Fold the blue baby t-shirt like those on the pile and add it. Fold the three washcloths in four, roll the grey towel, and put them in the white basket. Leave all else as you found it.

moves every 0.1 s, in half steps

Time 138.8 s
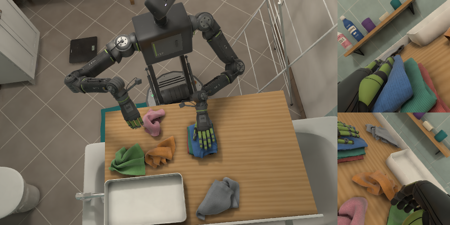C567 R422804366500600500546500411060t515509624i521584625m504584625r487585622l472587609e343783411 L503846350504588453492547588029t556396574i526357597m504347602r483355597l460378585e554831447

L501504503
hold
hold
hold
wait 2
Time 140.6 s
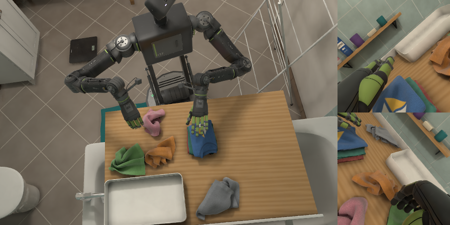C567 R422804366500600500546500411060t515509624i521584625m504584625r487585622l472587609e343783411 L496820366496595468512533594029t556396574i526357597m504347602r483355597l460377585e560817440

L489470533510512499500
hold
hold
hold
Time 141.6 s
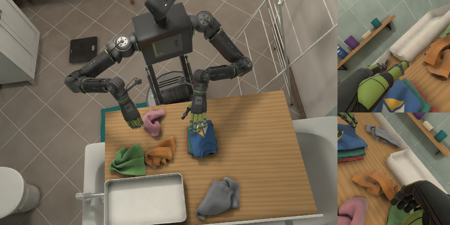C567 R422804366500600500546500411060t515509624i521584625m504584625r487585622l472587609e343783411 L495818368496595471516530594045t577426593i524370610m504361614r484362604l461379587e561814439

Lt441585530m500530511r504528516l510517515
Lt446555512i498513506m500519505r502520510l508513511
Lt469529499m500511502r501514505l504507505
Lt491511498l502503502
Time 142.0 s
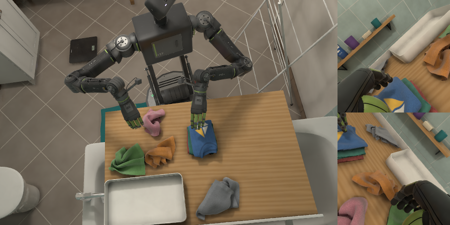C567 R422804366500600500546500411060t515509624i521584625m504584625r487585622l472587609e343783411 L495818368496595471516530594096t523505625i521391623m504391625r487389620l471393600e561814439

Lt494505499i500502501l501502502
Ll501501501
L498496504502502501500t497493502i500509502m500506500r500506500l501505503
L482494513504506500500t499485501i500517501m500512500r500512500l501509505
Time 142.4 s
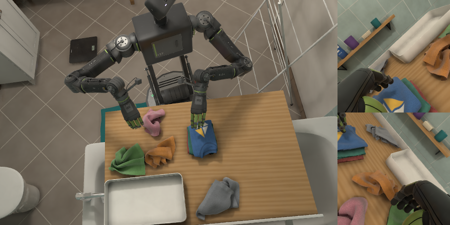C567 R422804366500600500546500411060t515509624i521584625m504584625r487585622l472587609e343783411 L495818368496596471516529594096t515512623i521394624m504394625r488394621l472395602e561814439

L463494523507508499500t500486501m500512500r500512500
L453494529508510498500t500490500i500511500m499512500r500512500l500507503
L453492529511510497500t500490500i500512500m499512500r500512500l500510503
L453492529511510497500t500489500i500513500m500512500r500512500l500509502
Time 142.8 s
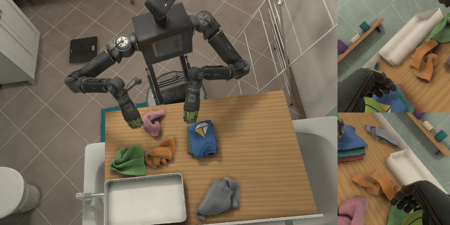C567 R422804366500600500546500411060t515509624i521584625m504584625r487585622l472587609e343783411 L487817373495597477522524595070t515496625i521413625m504409625r488409621l472406607e556813433

L454492527510510499500t500490500i500512500m500512500r500512500l500515501
L454492530510510499500t500491500i500511500m500512500r500512500l500514500
L454494530511510497500t500491500i500505500m500512500r500511500l500512500
L455496528509512496500t500491500i500504500m500505500r500505500
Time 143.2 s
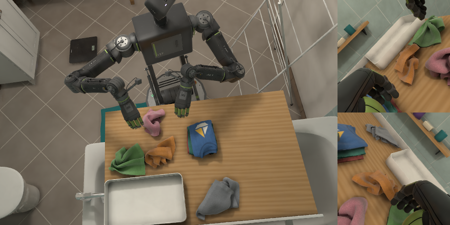C567 R422804366500600500546500411060t515509624i521584625m504584625r487585622l472587609e343783411 L475816380496599486531515594039t515482625i521429625m504427625r488427622l472425609e548811427

L457500525508510498500t500497500m500504500r500504500e470488479
L458508523507508499500t500496500e478482481
L461514522507506499500t501493498i500504499m500503499e486476483
L462520520505506498500t500498500i501500500m500501500e488476484
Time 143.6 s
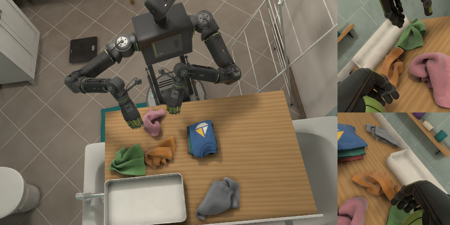C567 R422804366500600500546500411060t515509624i521584625m504584625r487585622l472587609e343783411 L465818385497600492537508593030t515476625i521432625m504431625r488430622l472428609e543807423

L463522519504506497500i500499500e487478486
L465524518504506497500e479492489
L465524518505506498500e473506490
L464526519505504498500e471510491
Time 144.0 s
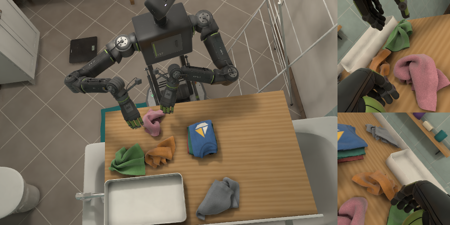C567 R422805366500600500546500411060t515509624i521584625m504584625r487585622l472587609e343783411 L457824388499600496541504591030t515476625i521431625m504431625r488430622l472428609e539805420

L465524518504504500500e472512494
L469524515503506499500
L472524514504506497500
L480524512
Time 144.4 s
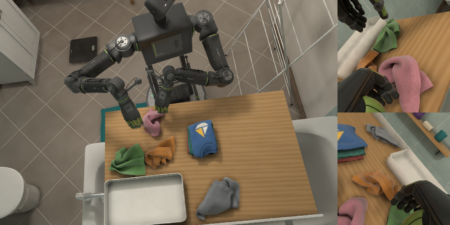C567 R422804366500600500546500411060t515509624i521584625m504584625r487585622l472587609e343783411 L450830391500600500545500590030t515476625i521431625m504431625r488430621l472428609e533807419

L489524508
L497524505
L501522503
L504522502
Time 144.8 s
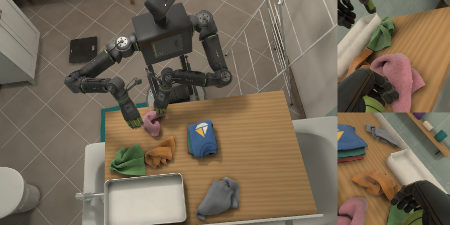C567 R422804366500600500546500411060t515509624i521584625m504584625r487585622l472587609e343783411 L448835392500600500545500589030t515476625i521431625m504431625r488430621l472428609e532811420

L501520503
L501516503
L501514503
L502512501
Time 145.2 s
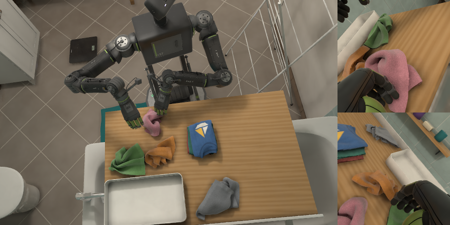C567 R422804366500600500546500411060t515509624i521584625m504584625r487585622l472587609e343783411 L448839392500600500545500589030t515476625i521431625m504431625r488430622l472428609e533813421

L502510501
L501510503
L501508503
L501504503
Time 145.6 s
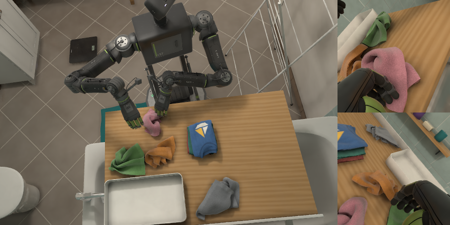C567 R422804366500600500546500411060t515509624i521584625m504584625r487585622l472587609e343783411 L448842392500600500545500589030t515476625i521431625m504431625r488430622l472428609e533814422

hold
hold
L501502503
hold
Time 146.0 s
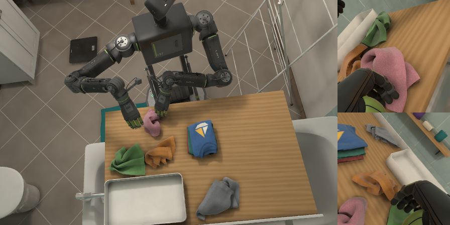C567 R422804366500600500546500411060t515509624i521584625m504584625r487585622l472587609e343783411 L448843392500600500545500589030t515476625i521431625m504431625r488430622l472428609e533815422

L501502503i501500500m500499500
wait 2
L502502501t500493499i500504500m500504500r500505500l500505500
L500502500
L499500497i500504500m500504500r500505500l500505500
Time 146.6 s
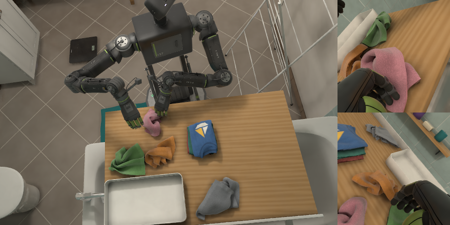C567 R422804366500600500546500411060t515509624i521584625m504584625r487585622l472587609e343783411 L448843392500600499545501589022t515470624i521433625m504434625r488435622l472432609e533815422

L499500497t500496500i500504500m500504500r500505500l500505500
Li500504500m500504500r500505500l500505500
L498500499t500497500i500504500m500504500r500505500l500505500
L499500497t500497500i500504500m500504500r500505500l501505500
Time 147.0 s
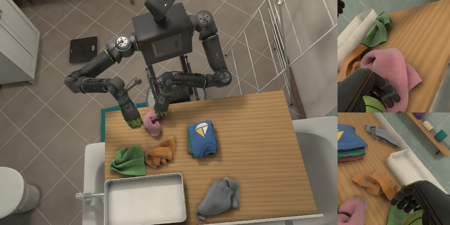C567 R422804366500600500546500411060t515509624i521584625m504584625r487585622l472587609e343783411 L447843391500600500545500589013t515467624i521438625m504439625r488441622l472438609e532814422

L499500497t500496500i500504500m500504500r500505500l501505500
L499500497i500504500m500504500r500505500l500505500
Lt500496500i500504500m500504500r500505500l500505500
Lt500496500i500504500m500504500r500505500l500505500
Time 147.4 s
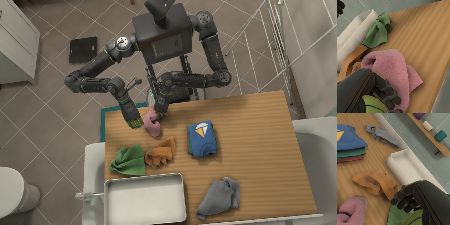C567 R422804366500600500546500411060t515509624i521584625m504584625r487585622l472587609e343783411 L447843390500600500545500589004t515463624i521443625m504444625r488447622l472444609e532814422

L502500501t500496500i500505500m500504500r500505500l500505500
Lt500496500i500505500m500504500r500505500l500505500
Lt500496500i500504500m500505500l500504500
Lt500495500i500505500m500505500
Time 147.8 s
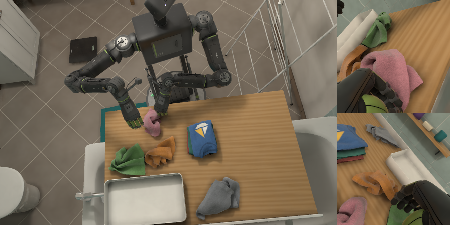C567 R422804366500600500546500411060t515509624i521584625m504584625r487585622l472587609e343783411 L447843390500600500545500589000t515459625i521448626m504449625r488452622l472450609e532814422

Lt500494500i500505499m500505500
Li500505499
Lt501491497i499505498m500502499
L501500503t502476489i498514494m501506496
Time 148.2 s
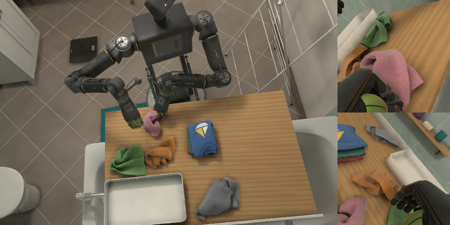C567 R422804366500600500546500411060t515509624i521584625m504584625r487585622l472587609e343783411 L447843390500600500545500589000t515457625i521449626m504452625r488453622l472451609e532814422

Lt505461480i497522489m501511494
Lt506459478i497524488m501512494
Lt506461479
hold
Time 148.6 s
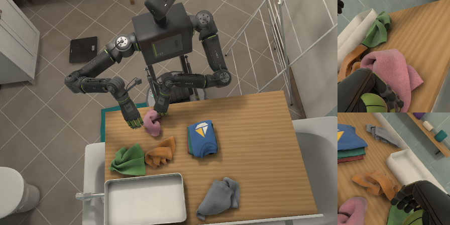C567 R422804366500600500546500411060t515509624i521584625m504584625r487585622l472587609e343783411 L447843390500600500545500589000t514452624i523449626m505453625r488453622l472451609e532814422

hold
hold
L503486499499500502500
L505472498496500503500
L506466497496500503500
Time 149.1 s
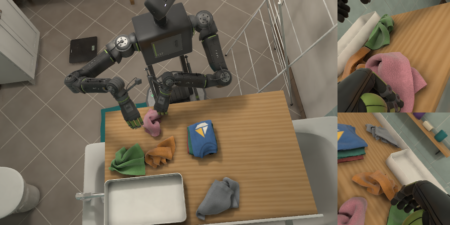C567 R422804366500600500546500411060t515509624i521584625m504584625r487585622l472587609e343783411 L448840389499600499545502589000t514451624i523449626m504453625r488453622l472451609e532813421

L506466497496500503500t506464479
L506466497496500503500
L506464497495500502500
L507454495492500502500t501505501i498501500m500497500r500496500l500497500
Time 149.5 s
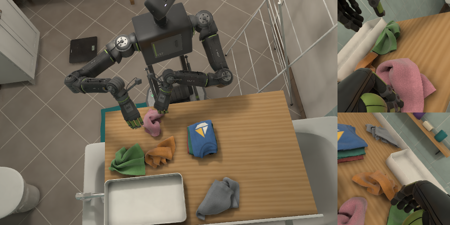C567 R422804366500600500546500411060t515509624i521584625m504584625r487585622l472587609e343783411 L449832388497600495545506589000t514452624i523449626m504453625r488453622l472451609e533810420

L508444493490500506500e507472492
L510440494488500505500r500497500l500497500e511470492
L510438494488500505500t500501499i500501499m499498500e513472493
L510438494487500507500t500498498i500502499m499499500
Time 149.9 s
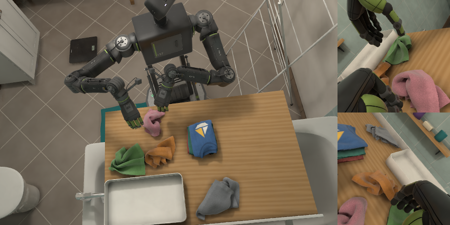C567 R422804366500600500546500411060t515509624i521584625m504584625r487585622l472587609e343783411 L450819385493599486544516588000t514458625i521450626m504450625r488449622l472447609e535804419

L510442494490500506500
L508464498494500503500t501497499i500499500
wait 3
Lt501497499
hold
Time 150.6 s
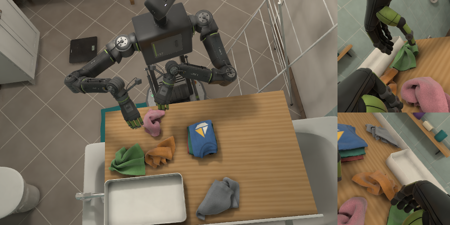C567 R422804366500600500546500411060t515509624i521584625m504584625r487585622l472587609e343783411 L451813384491598482544520588000t513459624i522451625m503450625r488449622l472447609e537801418

hold
hold
hold
hold
Li501498500
hold
hold
hold
Lt501498499
hold
Lt501497499m501501500
Lt501496499
hold
hold
Lt501497499
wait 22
Li501497500
hold
hold
hold
hold
hold
hold
hold
hold
hold
hold
hold
hold
hold
hold
hold
hold
hold
hold
hold
L498506504503494499500i501496501
L495516504505490498500t500501499i501493501m499497500r500496500l500497501
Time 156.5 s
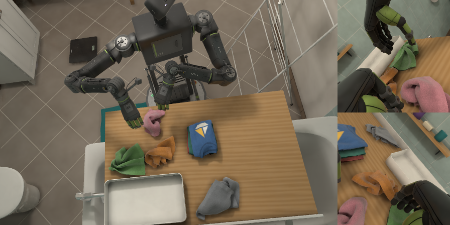C567 R422804366500600500546500411060t515509624i521584625m504584625r487585622l472587609e343783411 L451813385492598483542519589000t513459624i522451625m504450625r488449622l472447609e536801418

L494520503508488498500t500512501i502484503m499489501r499488501l499488501
L494520503508488498500t500522500i501475501m500479501r500478500l499481501
L493520505505488498500t501522500i501476500m500483500r500483500l499481499
L494520506505488498500i499484498m500487499l501487499
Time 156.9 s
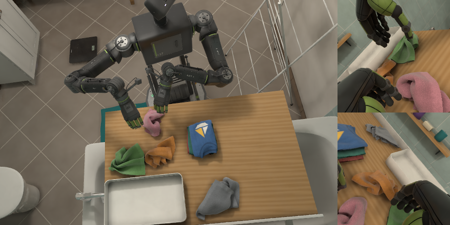C567 R422804366500600500546500411060t515509624i521584625m504584625r487585622l472587609e343783411 L450818385494599487535514592024t513474625i524434628m504435626r487433622l471432611e532803417

L494522506508488498500t501506499i498493498m500492499r500494500l502493499
L495522504508488498500t500501500m500495500
L495520504506488497500e482496495
L494520503505488498500t500499501e488488493
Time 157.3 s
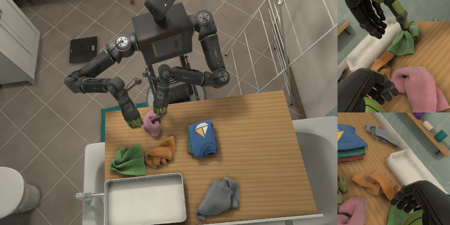C567 R422804366500600500546500411060t515509624i521584625m504584625r487585622l472587609e343783411 L448824386498600493526507596044t514483624i522423625m504425625r487424622l473423609e528804416

L493520505507488499500i500501500e488488493
L494520506508488498500t501499500i499501500e485492494
L495518504506488497500e485492494
L495520504505488498500e487492495
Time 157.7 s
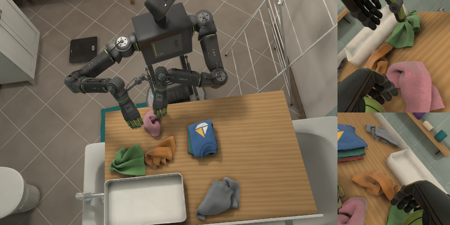C567 R422804366500600500546500411060t515509624i521584625m504584625r487585622l472587609e343783411 L447829386500600498517502599042t515482624i521424625m504425625r487424622l473423609e525802415

L498522504e495492497
L500522504503498499500e498496499
L501522503e502504501
L501522503
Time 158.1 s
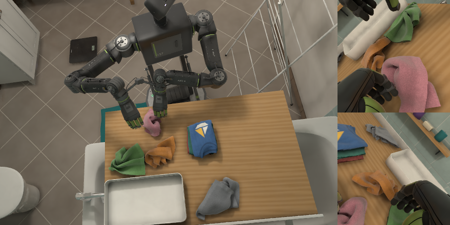C567 R422804366500600500546500411060t515509624i521584625m504584625r487585622l472587609e343783411 L446833387500600500513500599042t515482624i521424625m504425625r487424622l473423609e525801415

L501524503
L501522503
L502518501
L502514501
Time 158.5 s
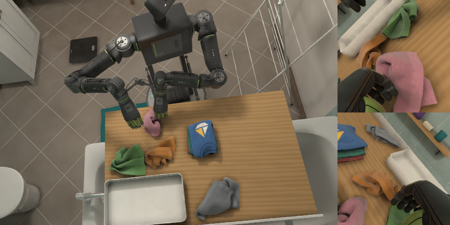C567 R422804366500600500546500411060t515509624i521584625m504584625r487585622l472587609e343783411 L446839387500600501513499599042t515482624i521424625m504425625r487424622l473423609e525804416

L501512503
L501512503
L501512503
L503512504
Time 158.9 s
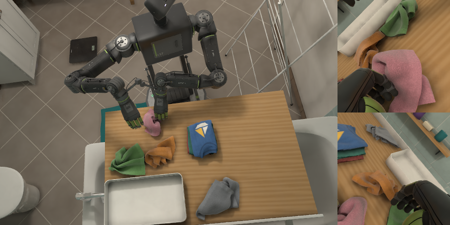C567 R422804366500600500546500411060t515509624i521584625m504584625r487585622l472587609e343783411 L446842387500600500513500599042t515482624i521424625m504425625r487424622l473423609e525806416

hold
L503504504500500500500
Li501501500
hold
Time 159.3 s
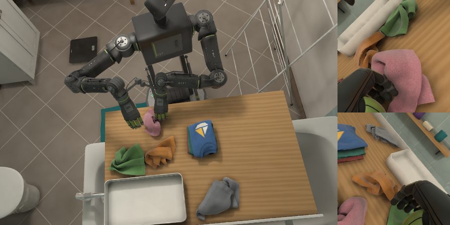C567 R422804366500600500546500411060t515509624i521584625m504584625r487585622l472587609e343783411 L446843387500600499513501599042t515482624i521425625m504425625r487424622l473423609e525806417

Lt500496500i500505500m500505500r500506500l500504500
hold
Lt500496500m500506500r500506500l500504500
Lt500496500i500505500m500506500r500506500l500504500
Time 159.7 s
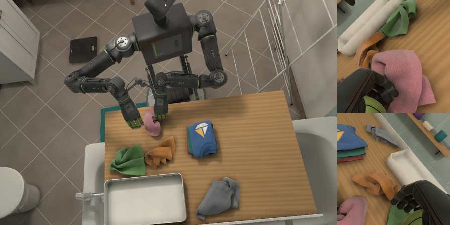C567 R422804366500600500546500411060t515509624i521584625m504584625r487585622l472587609e343783411 L446843386500600499513501599034t515478624i521427625m504431626r487431622l473427609e525806417

Li500505500m500506500r500506500l500504500
Lt500496500i500505500m500506500r500506500l500504500
Lt500496500i500505500m500506500r500506500l500505500
Lt500496500i500506500m500506500r500506500l500505500
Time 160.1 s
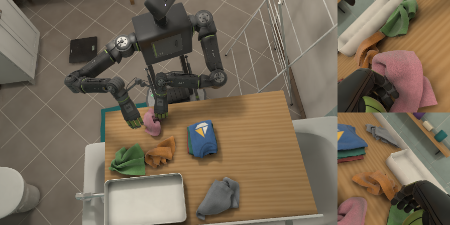C567 R422804366500600500546500411060t515509624i521584625m504584625r487585622l472587609e343783411 L446843386500600499513501599025t515474624i521430626m504438626r487438622l473433609e525806417

Lt500496500i500506500m500506500r500506499l500505500
Lt500496500i500507499m500506499r500506499l500505500
Lt500496500i500507499m500506499r500506500l500505500
Lt500496500i500507500m500506500r500505500l500505500
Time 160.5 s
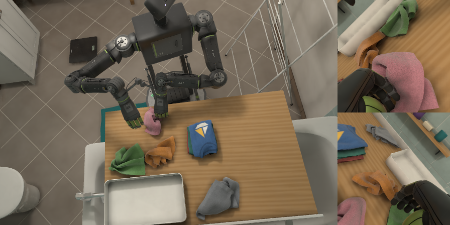C567 R422804366500600500546500411060t515509624i521584625m504584625r487585622l472587609e343783411 L446843386500600499513501599014t515470624i521436625m504445625r487446622l472439609e525806417

Lt500495500m500505500r500505500l500506500
Lt500495500i500501500m500505500r500506500l500506500
Lt500494500m500506499l500506500
Lt500494499l500506500
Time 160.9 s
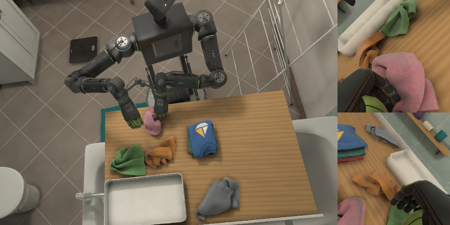C567 R422804366500600500546500411060t515509624i521584625m504584625r487585622l472587609e343783411 L446842387500600499513501599009t515466625i521436626m503449626r487452622l472446610e525806417

Lt500493499l500506500
Lt500492499m501504499
Lt500490497i500505499m501505498r500498500l501499500
Lt502475490i499514496m502510495r500499500l501499500
